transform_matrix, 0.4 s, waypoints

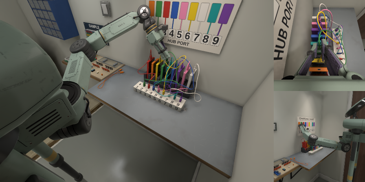R 791 -54 208, 1 -64 -77, -100 -1 0, 12. Base. Camera 168 -330 534, 58 47 -66, 60 -80 -4
matrix: 0.007 -1.000 0.008 0.791 -0.766 -0.011 -0.643 -0.054 0.643 -0.001 -0.766 0.208; gripper: 0.012
base: 0.000 0.000 0.000

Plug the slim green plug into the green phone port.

matrix: 0.008 -1.000 0.008 0.790 -0.767 -0.011 -0.642 -0.046 0.642 -0.001 -0.767 0.202; gripper: 0.003
